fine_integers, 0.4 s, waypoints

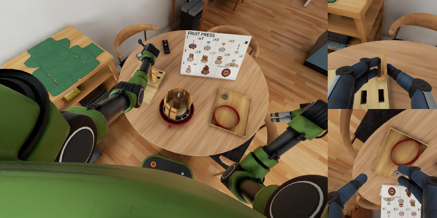R 492 -439 1000, 30 12 -95, -38 93 0, 55, tips 0 -36 145, 12 36 147, -12 35 147. L 786 405 869, 17 69 -71, 97 -24 0, 6, tips 0 11 144, 12 -11 146, -12 -13 146. Base. Camera 93 18 1619, 41 12 -91, 29 -96 0
49167,-43918,99982,-5408,27646,918,5471,0,-3620,14509,1151,3585,14690,-1152,3536,14679,78599,40530,86854,-19977,-15586,-8264,617,0,1109,14404,1152,-1109,14630,-1152,-1326,14630,0,0,0

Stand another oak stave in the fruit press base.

49149,-43931,99992,-5405,27642,926,5487,0,-3689,14512,1152,3574,14697,-1151,3526,14686,76475,40292,92950,-20475,-15109,-8505,0,0,-1187,13201,1152,987,13626,-1151,873,13629,-19,-8,3
